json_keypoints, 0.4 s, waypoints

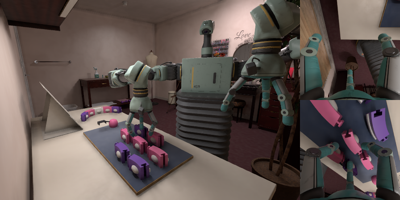R 503 -233 94, -1 -1 -100, -9 -100 1, 63, tips 0 -40 147, 34 20 147, -34 20 146. L 547 145 232, 0 0 -100, 0 -100 0, 142, tips 0 82 147, 71 -41 147, -71 -41 147. Base. Camera 1026 7 356, -91 -35 -22, -35 94 -2
{"right": {"points": [504.2, -232.1, 213.7, 507.3, -191.2, 93.4, 499.5, -274.4, 93.9], "thumb": [0.0, -40.0, 147.0], "index": [34.4, 19.7, 146.6], "middle": [-34.4, 19.7, 146.4]}, "left": {"points": [547.6, 145.1, 351.7, 547.3, 64.2, 231.7, 547.2, 226.3, 231.8], "thumb": [0.0, 82.0, 146.6], "index": [71.1, -41.1, 146.5], "middle": [-71.1, -41.0, 146.5]}, "base": [0.0, 0.0, 0.000]}

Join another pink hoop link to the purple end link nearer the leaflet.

{"right": {"points": [509.6, -231.0, 177.0, 512.9, -189.2, 57.0, 505.8, -272.7, 56.9], "thumb": [0.0, -40.1, 147.0], "index": [33.6, 19.1, 146.7], "middle": [-34.4, 19.9, 146.3]}, "left": {"points": [546.7, 144.5, 352.3, 546.6, 63.5, 232.3, 546.5, 225.6, 232.4]}, "base": [-0.1, 0.0, 0.000]}
